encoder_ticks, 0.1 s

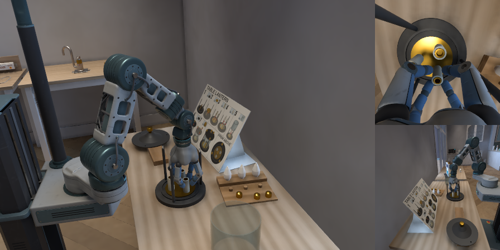R joints 53 -86 17 128 1 36 68, 419 29 71, 1 -2 -100, 82 -58 1, 35, tips 0 -28 157, 27 0 156, 0 26 157, -27 0 157. Torso joints 592. Base. Camera 307 -974 785, 12 90 -43, 99 -15 -5
2646,1074,2237,3501,2061,2457,2817,35,0,-28,157,27,0,156,0,26,157,-27,0,157,592,0,0,2048

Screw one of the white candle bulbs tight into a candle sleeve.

2646,1074,2236,3501,2061,2458,2817,40,0,-30,157,29,0,157,0,29,157,-30,0,157,592,0,0,2048
